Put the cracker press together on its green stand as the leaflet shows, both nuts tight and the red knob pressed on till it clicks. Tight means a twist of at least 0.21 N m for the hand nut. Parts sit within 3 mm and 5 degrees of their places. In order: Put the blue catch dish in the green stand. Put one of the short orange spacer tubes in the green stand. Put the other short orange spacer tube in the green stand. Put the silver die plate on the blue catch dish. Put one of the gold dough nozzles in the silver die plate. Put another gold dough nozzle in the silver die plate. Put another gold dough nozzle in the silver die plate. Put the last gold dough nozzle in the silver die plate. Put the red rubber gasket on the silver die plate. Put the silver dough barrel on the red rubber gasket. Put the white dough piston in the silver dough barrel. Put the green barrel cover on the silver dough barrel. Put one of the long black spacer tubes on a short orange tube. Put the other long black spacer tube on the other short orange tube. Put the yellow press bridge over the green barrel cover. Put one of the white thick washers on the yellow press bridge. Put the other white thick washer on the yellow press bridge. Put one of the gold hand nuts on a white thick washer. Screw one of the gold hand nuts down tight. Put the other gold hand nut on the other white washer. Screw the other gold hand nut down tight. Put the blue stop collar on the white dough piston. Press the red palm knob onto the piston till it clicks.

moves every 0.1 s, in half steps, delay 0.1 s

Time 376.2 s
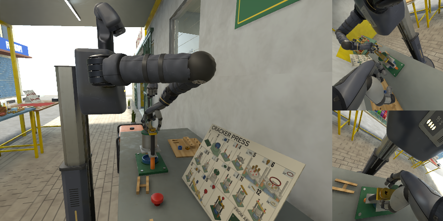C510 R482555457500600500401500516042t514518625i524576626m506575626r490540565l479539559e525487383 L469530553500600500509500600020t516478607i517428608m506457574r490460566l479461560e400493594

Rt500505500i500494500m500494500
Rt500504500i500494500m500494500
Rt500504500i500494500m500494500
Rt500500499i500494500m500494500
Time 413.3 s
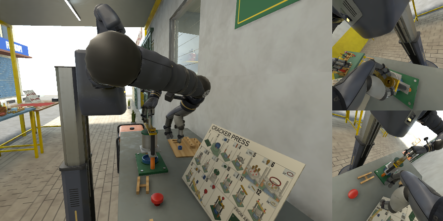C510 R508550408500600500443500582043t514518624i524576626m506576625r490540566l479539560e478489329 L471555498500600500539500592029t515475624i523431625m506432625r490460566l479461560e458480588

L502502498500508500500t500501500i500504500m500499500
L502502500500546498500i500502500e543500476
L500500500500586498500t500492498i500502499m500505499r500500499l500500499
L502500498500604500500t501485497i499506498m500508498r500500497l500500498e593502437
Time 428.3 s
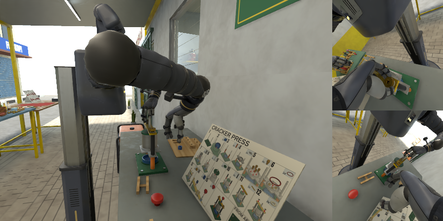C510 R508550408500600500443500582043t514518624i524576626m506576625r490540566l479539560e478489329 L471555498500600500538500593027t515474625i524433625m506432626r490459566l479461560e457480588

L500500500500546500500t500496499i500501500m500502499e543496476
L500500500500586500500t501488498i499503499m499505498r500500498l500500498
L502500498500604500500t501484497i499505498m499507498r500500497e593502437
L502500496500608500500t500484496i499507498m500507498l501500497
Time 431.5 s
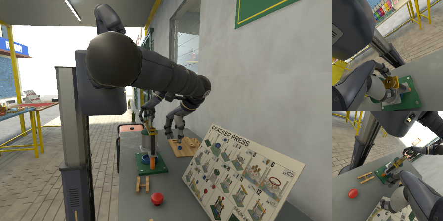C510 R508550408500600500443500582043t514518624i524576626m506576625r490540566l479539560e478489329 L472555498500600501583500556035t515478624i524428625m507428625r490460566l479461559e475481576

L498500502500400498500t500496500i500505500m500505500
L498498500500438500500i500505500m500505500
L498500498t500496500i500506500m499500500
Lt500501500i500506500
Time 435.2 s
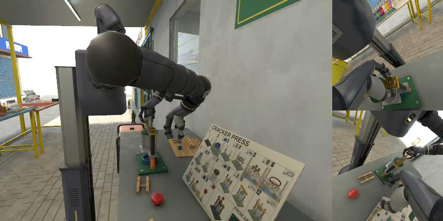C510 R508550408500600500443500582043t514518624i524576626m506576625r490540566l479539560e478489329 L472555498500600501582500557036t515479625i524428626m506428625r490460566l479461559e475481577

L498500502500402500500t500495500i500506500m500505500
L498498500498440500500i500506500m500505500
L498500500t500495500i500506500m500506500
L502502498500498500500t500497499i500502499m500502499
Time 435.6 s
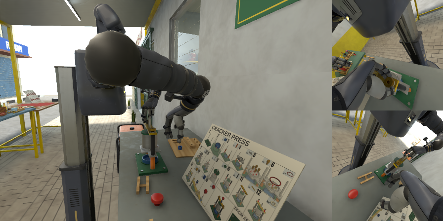C510 R508550408500600500443500582043t514518624i524576626m506576625r490540566l479539560e478489329 L471555498500600500538500593027t515475625i524434626m506432626r490460566l479461560e458480588

L502502500500508500500t501490498i499504499m500504498r500499498l500499498
L502502502500546500500t501483495i499506498m500506497r500500497l501500497e543498474
L502500500500586500500t501482495i498508498m500508497l501500497
L502500498500604500500t501483495i498510497m500510497r500500497l501500497e595500433
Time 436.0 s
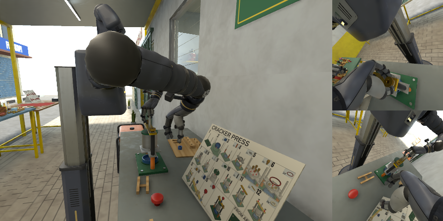C510 R508550408500600500443500582043t514518624i524576626m506576625r490540566l479539560e478489329 L471556498500600500559500581024t516472624i524435626m506433625r491460564l479461558e461480586

L500500496500608500500r500500497
L500500496500608500500m500509497l500500498e586498420
L500500498500606500500t499483495r499500497l500500498
L500500498502606498500e569496410
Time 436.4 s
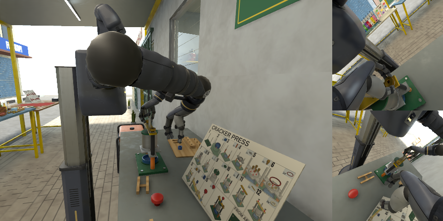C510 R508551408500600500443500582043t514518624i524576626m506576625r490540566l479539560e478489329 L471556498500600499599500513023t517473624i524435626m506434625r491460561l479461555e481481571

L500500496502608498500t498483495i499510497r500500497l500499498e562488406
L500500496500608500500
L498500496500608500500e541490414
L498500496500608498500t498483495r500499498l500499498
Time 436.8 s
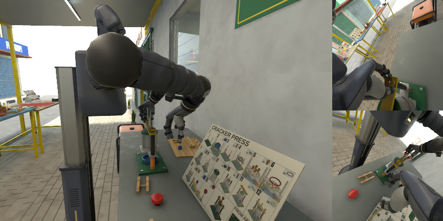C510 R508551408500600500443500582043t514518624i524576626m506576625r490540566l479539560e478489329 L472556498499600500577500436023t517472624i525435626m506434625r491460558l479460553e494480553

L498500496500600498500e525486428
L498500496500562498500
Lt498484495r499498499l500499500
L498500498500502500500
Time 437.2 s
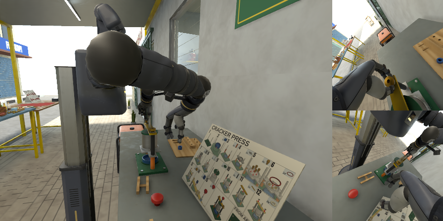C510 R508551408500600500443500582043t514518624i524576626m506576625r490540566l479539560e478489329 L472556497500600500529500404023t517472624i525434626m506433625r491459557l478459551e499477539

hold
Lt498488497i498508498m500507498
L498498498t500496499i499503499m500502499
Lt500501500i500499500m500499500r500501500
L498498498t500502500i500498500m500498500
L498498498498492498500t500503500i500497500m500497500
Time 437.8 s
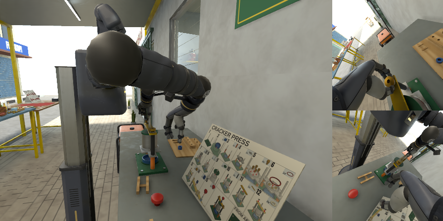C510 R508551408500600500443500582043t514518624i524576626m506576625r490540566l479539560e478489329 L472556497499600501529501404025t517473624i525433626m506432626r490458556l478458551e499477539

L498500500500454498500t500504500i500496500m500496500
L500500502500414500500t499508500i499492499m500493499r500501504l500502503
L502500502500396500500i499492499l500501503e473508574
L502500504500392500500i499496500m500497500r500501507l500501504
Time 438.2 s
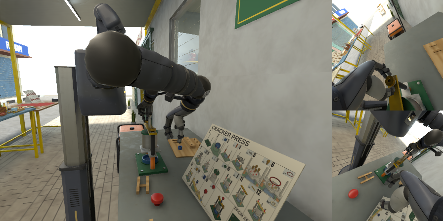C510 R508551407500600500443500582043t514518624i524576626m506576625r490540566l479539560e478489329 L471555497500600500559500419035t516477624i525428626m506427626r490459557l478459552e497479545

L500500504498394500500e453508588
L500500502498394500500r500500504l501502504
L500500502500394500500i500501500r500500502e437504588
L498500502500394500500t500495500i500505500m500505500r500500502l501501504
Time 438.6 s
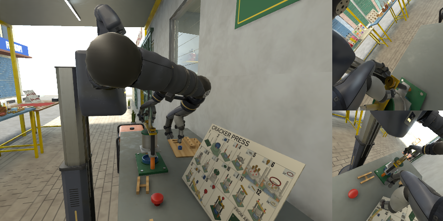C510 R508551408500600500443500582043t514518624i524576626m506576625r490540566l479539560e478489329 L472555498500600500599500488043t515482624i524424626m506424626r490460564l478460556e487480563

L498500502500394500500i500506500e419498582
L498500502498394500500i500506500m500506500
L498500502498394498500t499496500i500506500m500506500e402498571
L498500502500402500500i500506500m500506500
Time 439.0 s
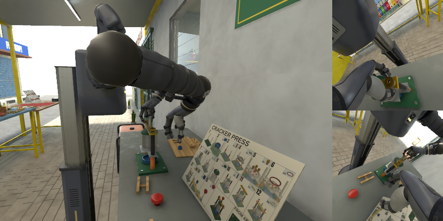C510 R508551408500600500443500582043t514518624i524576626m506576625r490540566l479539560e478489329 L472555498500600500576500565033t516477624i524429626m506429626r490460566l479461560e470481581

L498498500500440500500t500497500i500506500m500506500
L500500498498480500500t500496500i500506499m500501499
L502502500500496500500t500499500i500501500
L502502500500508500500t501488497i499506498m500507497r500499499l500500499
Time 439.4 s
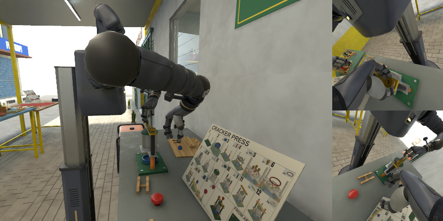C510 R508550408500600500443500582043t514518624i524576626m506576625r490540566l479539560e478489329 L471555498500600500538500593026t515475624i524435626m506433626r490460566l479461560e457480588

L502502500500546500500t502477492i498511496m500514495r500500497l500500497e542500478
L502502500500586500500t503469488i497517494m499517493l501500497
L502500498500604500500t503469488i497517494m499517493r500500497e593500437
L502500498500608500500t502472490i498515495m499515494r500500497l501499497
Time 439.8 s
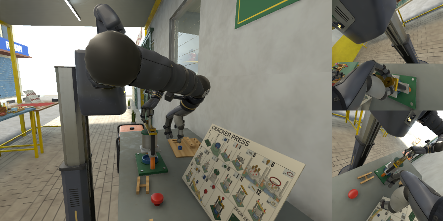C510 R508550408500600500443500582043t514518624i524576626m506576625r490540566l479539560e478489329 L471556498500600500566500575023t516473624i524436625m506434625r490460564l479461558e466481583

L502500496500608500500t501469488i498517494m500516494e589496414
L502500496500608500500r500500497
L500500496500608498500t499469488r500500497l500500498e569492410
L500500496502608498500l500500498
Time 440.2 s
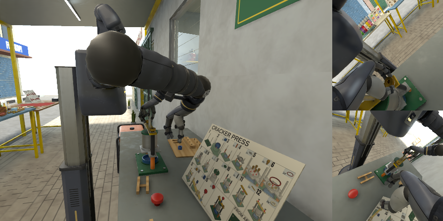C510 R508550408500600500443500582043t514518624i524576626m506576625r490540566l479539560e478489329 L471556498500600499600500502022t518473624i525436625m506435625r490460561l479460555e485481567

L500500496502608498500e551490409
L501500494500608500500r500499498l500499498
L498500496500608500500e532488417
L498500496500600498500
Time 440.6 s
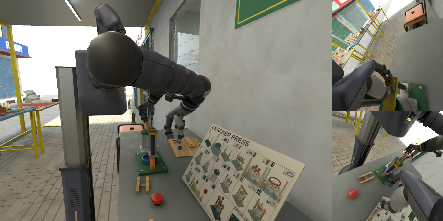C510 R508551408500600500443500582043t514518624i524576626m506576625r490540566l479539560e478489329 L472556498500600500570500428022t518472624i525436625m506434625r490460558l479460553e496479548

L498500496500562498500t498470488r500499499l500499499
hold
Lt495471488r499498499
hold
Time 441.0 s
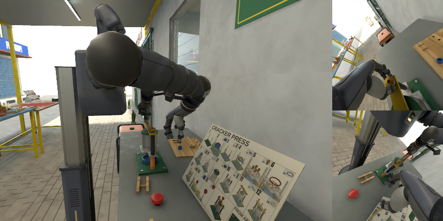C510 R508551408500600500443500582043t514518624i524576626m506576625r490540566l479539560e478489329 L471556498500600500529500404022t520472624i525435625m505435625r490459557l478459551e499478539

L498500496t496477492i497514495m500512495
L498498496t498492498i499505499m500504499r500501500
Lt500501500i500499500m500499500r501501500
Lt500502500i500498500m500498500
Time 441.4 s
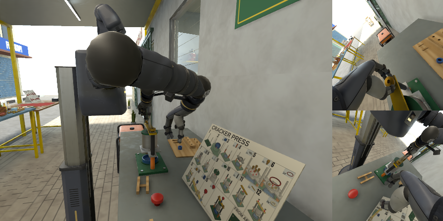C510 R508551408500600500443500582043t514518624i524576626m506576625r490540566l479539560e478489329 L471556498500600500529500404022t520472624i525434626m505434626r490458556l478458551e499478539

L498498498500494500500t500504500i500498500m500497500
L500498500500458500500t499504500i500497500m500497500
L502500500500420498500t497509500i499492499m500491499r500502503l500502504e484504555
L502500502500402498500t496507500i499491499m501493499r499501506l500501503
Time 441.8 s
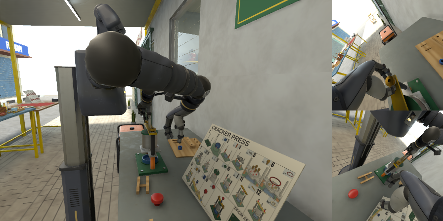C510 R508551407500600500443500582043t514518624i524576626m506576625r490540566l479539560e478489329 L471555497500600500542500409030t520475624i525430626m505431626r491458556l478458551e499478541

L502500504500406500500i499494499r499501505l501502506e471508569
L500500502498442500500t498502500i499499500m501499500
Lr500499504l500500503
Lt499500500l500500502
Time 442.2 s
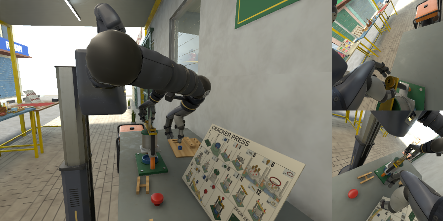C510 R508551408500600500443500582043t514518624i524576626m506576625r490540566l479539560e478488329 L472555498500600500587500451044t516482624i524423625m506424625r490460562l479461556e493479554

L500500498t499496500i500503500m500504500r500500504l500500502
Lt499495500i500505500m500505500
hold
Lt500496500i500504500m500505500
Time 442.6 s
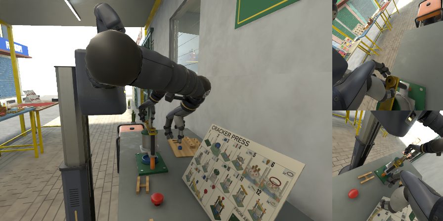C510 R508551407500600500443500582043t514518624i524576626m506576625r490540566l479539560e478488329 L472555497500600500587500451040t515481624i523425625m506426625r490459565l479461559e493479554

Li500504500m500505500
Lt500497500i500504500m500505500
Lt500497500i500504500m500505500
Lt500497500i500504500m500499500
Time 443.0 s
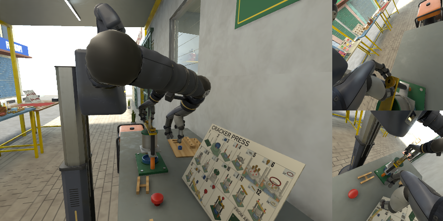C510 R508551408500600500443500582043t514518624i524576626m506576625r490540566l479539560e478488329 L471555497500600500587500451029t515476624i523431625m506432625r490460566l479461559e493479554

Lt500496500i500499500m500499500
Lt500494499i500503499m500504498r500500499
Lt501483495i499509497m500511496r500500497l500500498
Lt502478492i498513496m499514495l501500497
Lt502478493r500500497
L500500500t502477493i498513497r500500497l501499498
L500502500m500513496r500500497l501499498
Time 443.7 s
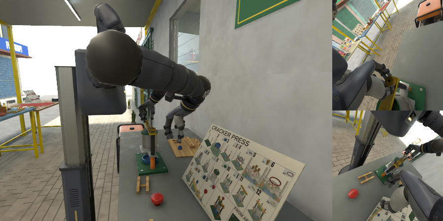C510 R508551408500600500443500582043t514518624i524576626m506576625r490540566l479539560e478488329 L472556497500600500587500451024t515472624i523433625m505434625r490460563l479461556e493480554

Lt502476492r500500497l500500498
Lt502474491i498514496m500513495r500500497l500500498
Lt503471489i498516495m500515494l500500498
Lt503469487m500516493r500499497l500499498
Ll500499498
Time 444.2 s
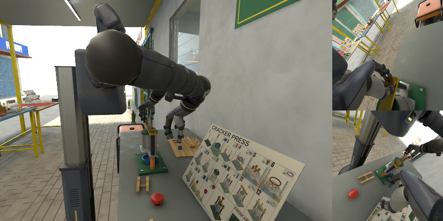C510 R508551408500600500443500582043t514518624i524576626m506576625r490540566l479539560e478488329 L472556497500600500587500451023t515472624i524433625m505435625r490460559l479460553e493480554

Li498517495
Lt502470488r500499499l500499499
L500502502500504500500
L500502502500520500500
L500502500500540500500r499499499
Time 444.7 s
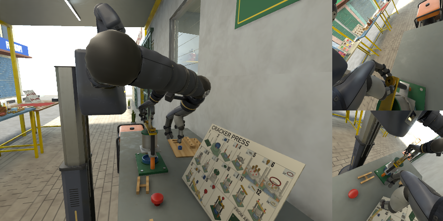C510 R508551408500600500443500582043t514518624i524576626m506576625r490540566l479539560e478488329 L471556497500600500587500450023t516472624i525434625m506435625r490459557l478458551e493480554

L500502502500550500500e516492459
L502502502500552500500
L506500503500552500500i497518494m500512495r500499500
L506502503500552500500
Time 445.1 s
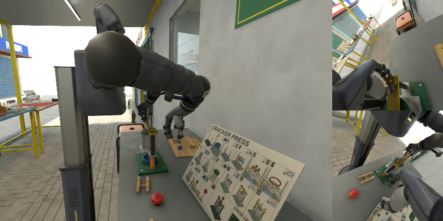C510 R508550407500600500443500582043t514518624i524576626m506576625r490540566l479539560e478489329 L471556497500600500562500422021t517471624i524432626m506438624r490458556l478458551e497479546

L506502503500552498500
L506500503500550498500e509488469
L508500503500532500500t498470488i497520493m500509496
hold
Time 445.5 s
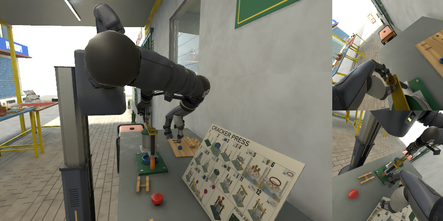C510 R508550408500600500443500582043t514518624i524576626m506576625r490540566l479539560e478489329 L470556497500600500534500406021t519471624i524432626m505439624r490457556l478458551e499478539

hold
L508500501500502498500t497477492i499516495m501506497
L508498501t499492498i500505499m500502499
Lt500501500i500499500m500499500
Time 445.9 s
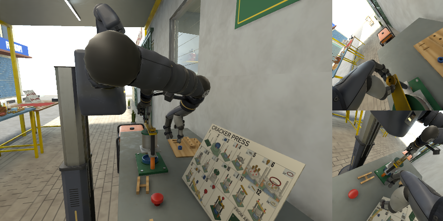C510 R508550408500600500443500582043t514518624i524576626m506576625r490540566l479539560e478489329 L470556497500600500530500405021t519471624i523431626m505439624r490457556l478458551e499478539

L508498501500496500500t500502500i500498500m500498500
L508500501500466500500t500503500i500497500m500497500
L506500501500434500500t500504500i500497500m500497500
L504500502500418500500t498509500i500492500m501490500r500501502l501502502e480506558
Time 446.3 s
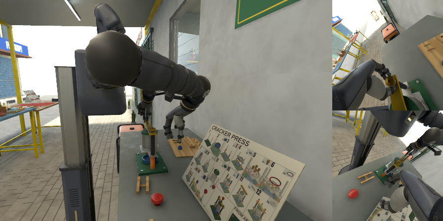C510 R508551408500600500443500582043t514518624i524576626m506576625r490540566l479539560e478489329 L471555497500600500546500411028t519474624i523428626m505434625r490457556l478458551e499478541

L502500502500422500500t497508501i501496500m501489500r500502506l500501503
L500500502500452500500m502490500r500501504l501502506
Lt497502500m501497500r500501503
L498500498500498500500m500501500r500500502l500500503
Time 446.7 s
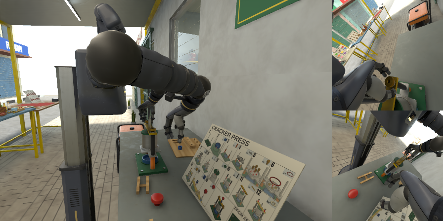C510 R508551408500600500443500582043t514518624i524576626m506576625r490540566l479539560e478488329 L472555498500600500580500441045t517483625i524423626m506422625r490459561l479460556e495479551

Lt499493499i500506499m500504500r500501505l500501503
Lt499495500m500505500
Lt500496500i500506499m500504500
Lt500497500i500504500m500504500
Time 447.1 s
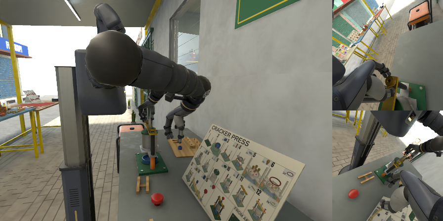C510 R508551408500600500443500582043t514518624i524576626m506576625r490540566l479539560e478488329 L472555497500600500581500441035t515478624i524429625m506426625r490460566l478461559e495480551

Lt500497500i500504500m500504500
Lt500497500m500504500
Lt500497500i500501500m500504500
Lt500496500i500499500m500504500
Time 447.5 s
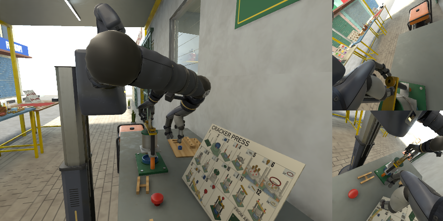C510 R508551408500600500443500582043t514518624i524576626m506576625r490540566l479539560e478488329 L471555497500600500580500441029t515475624i524432625m506431625r490460566l478461559e495480551

Lm500505500
Lt500495499i499503499m500502499
L500502500t501483495i499510498m500508497r500500498l501499498
Lt503472490i498515496m499513494r500500497
Ll501499497
Lt502478493i499512497m499511496r500500497
Lr500500497l500500498
Ll500500498
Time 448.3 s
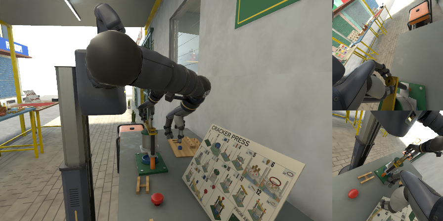C510 R508551408500600500443500582043t514518624i524576626m506576625r490540566l479539560e478488329 L472556497500600500580500441023t516471624i524433625m505434624r490460563l479460557e495480551

Lr500500497l500500498
Lt501476492l500499498
L500500502500502500500t502473490i497514496m501511496r500499497l500499498
L500500502500518500500t502470488i497516495m500513495l500499498
L500500500500534500500t502469487m500514494r500499498l500499498
